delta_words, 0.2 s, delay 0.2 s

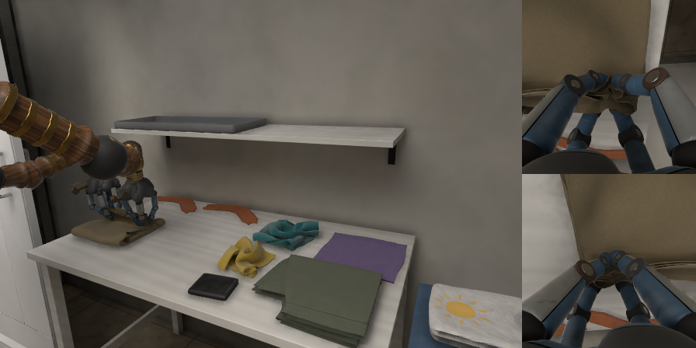R -477 501 1270, -2 99 15, -33 -15 93, 1, tips 0 -6 181, 11 1 183, -2 15 180, -17 4 180. L -632 500 1354, 15 99 3, -97 15 -17, 12, tips 0 18 177, 16 1 182, 0 -13 179, -5 -1 181. Base. Camera 545, -1 25 97, 100 3 0

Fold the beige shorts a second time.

R right 2 down 5 away 3 tipaway 0 close 1t500527482i460499472m502465475r534496477 L right 1 down 5 away 3 tipaway 0 close 12t500472481i449498457m500546461r549502458 B500500500
